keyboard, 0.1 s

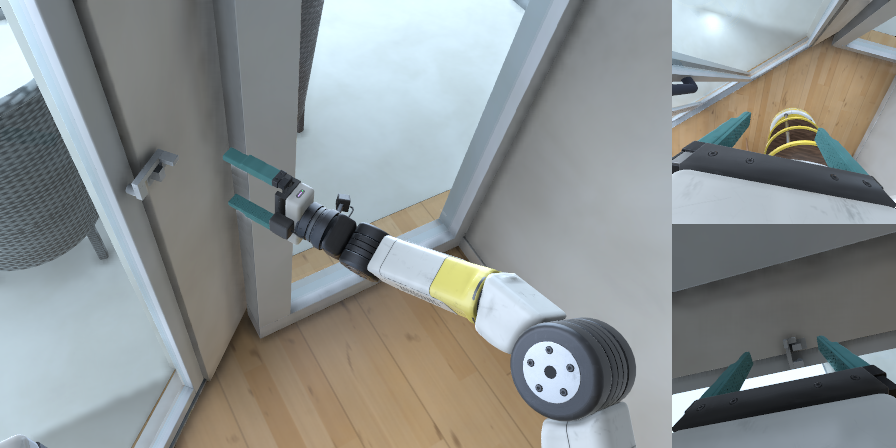R -112 711 585, -86 0 51, 0 100 0, 110. L -200 497 37, 0 100 0, 87 0 49, 110. Camera 1811, 7 81 58, 100 -9 0

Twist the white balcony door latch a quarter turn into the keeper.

R> d3 L> a1
